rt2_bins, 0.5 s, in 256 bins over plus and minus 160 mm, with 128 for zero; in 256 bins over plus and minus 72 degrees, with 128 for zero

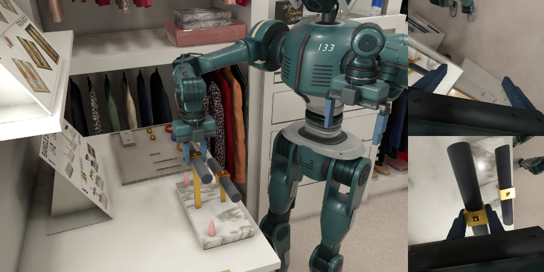R 515 -68 198, 0 -1 -100, -93 37 -1, 36. L 308 267 335, 0 0 -100, 0 100 0, 110. Base. Camera 1034 617 710, -56 -69 -46, -77 64 -4

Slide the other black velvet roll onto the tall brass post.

0 128 128 121 128 128 128 253 128 128 128 128 128 128 0 128 128 128
